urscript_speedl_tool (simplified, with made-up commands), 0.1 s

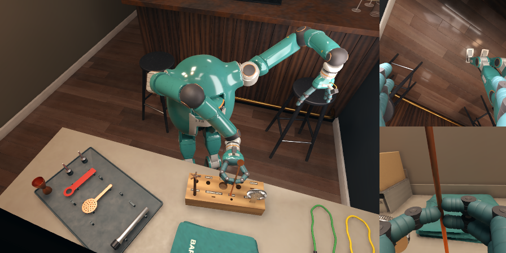R 168 828 413, -8 9 -99, -100 3 8, 0, tips 0 -11 129, 12 6 129, -12 7 130. L 581 739 797, 0 100 0, -98 0 -19, 126, tips 0 75 145, 12 -74 147, -12 -74 147. Base. Camera 1048, -1 76 65, 100 1 0

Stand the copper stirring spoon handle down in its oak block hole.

right: speedl(in_tool([-0.047, -0.005, 0.010, 0.00, 0.00, 0.00]), a=5)
right: rq_move(255)
right: set_thumb([0.000, 0.000, 0.000])
right: set_index([0.000, 0.000, 0.000])
right: set_middle([0.000, 0.000, 0.000])
left: speedl(in_tool([0.000, 0.000, 0.000, 0.00, 0.00, 0.00]), a=5)
left: rq_move(0)
left: set_thumb([0.000, 0.000, 0.000])
left: set_index([0.000, 0.000, 0.000])
left: set_middle([0.000, 0.000, 0.000])
set_base([0.000, 0.000, 0.00])
